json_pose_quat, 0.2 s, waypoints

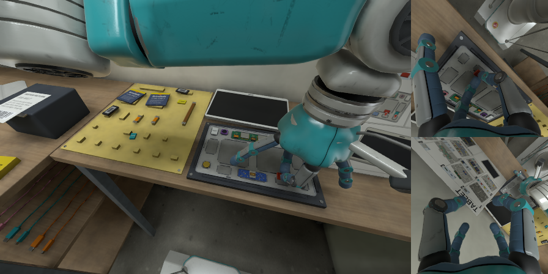R 441 -182 382, 10 -26 -96, 1 97 -26, 60, tips 0 -37 123, 36 0 123, 0 36 123, -36 0 123. L 320 -82 32, 0 1 -100, -100 2 0, 0, tips 0 6 122, 86 0 116, 0 -7 122, -86 0 116. Base. Head 13 46. Camera 155 18 259, 68 16 -72, 22 -97 0
{"right": {"position": [0.441, -0.182, 0.382], "rotation": [0.052, 0.001, 0.990, -0.129], "gripper": 0.060, "thumb": [0.000, -0.037, 0.123], "index": [0.036, 0.000, 0.123], "middle": [0.000, 0.036, 0.123], "ring": [-0.036, 0.000, 0.123]}, "left": {"position": [0.320, -0.082, 0.032], "rotation": [0.003, -0.702, 0.713, 0.003], "gripper": 0.000, "thumb": [0.000, 0.006, 0.122], "index": [0.086, 0.000, 0.116], "middle": [0.000, -0.007, 0.122], "ring": [-0.086, 0.000, 0.116]}, "base": [0.000, 0.000, 0.000], "head": [0.227, 0.797]}

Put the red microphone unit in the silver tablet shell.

{"right": {"thumb": [0.000, -0.036, 0.123], "index": [0.037, 0.000, 0.123], "middle": [0.000, 0.037, 0.123], "ring": [-0.037, 0.000, 0.123]}, "left": {"position": [0.319, -0.084, 0.026], "rotation": [0.001, -0.704, 0.710, 0.001], "thumb": [0.000, 0.004, 0.121], "index": [0.085, 0.000, 0.117], "middle": [0.000, -0.004, 0.121]}, "head": [0.224, 0.795]}
